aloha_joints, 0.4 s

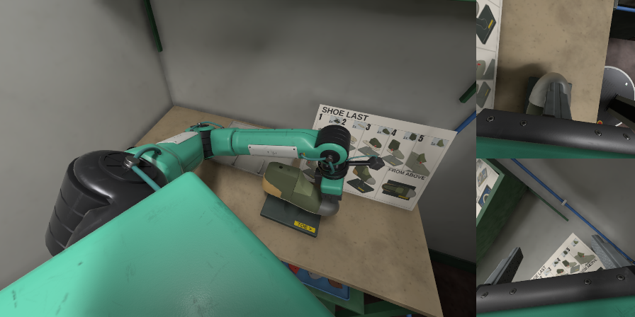R joints 11 31 -3 130 -146 38 48, 606 -243 381, 91 40 7, 34 -67 -66, 110. L joints 48 35 -56 117 -118 89 0, 514 85 168, 14 -31 -94, -92 -40 -1, 0. Torso joints 725. Base. Head 47 49. Camera 106 57 693, 44 48 -76, 73 -68 0
[0.839, 0.616, -0.976, 2.048, -2.067, 1.560, 0.006, 0.00, 0.201, 0.533, -0.055, 2.262, -2.540, 0.667, 0.833, 1.00, 0.725, 0.000, 0.000, 0.000, 0.825, 0.856]

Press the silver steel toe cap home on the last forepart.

[0.822, 0.616, -0.988, 2.031, -2.083, 1.541, -0.007, 0.00, 0.206, 0.532, -0.059, 2.256, -2.540, 0.667, 0.833, 1.00, 0.724, 0.000, 0.000, 0.000, 0.825, 0.856]
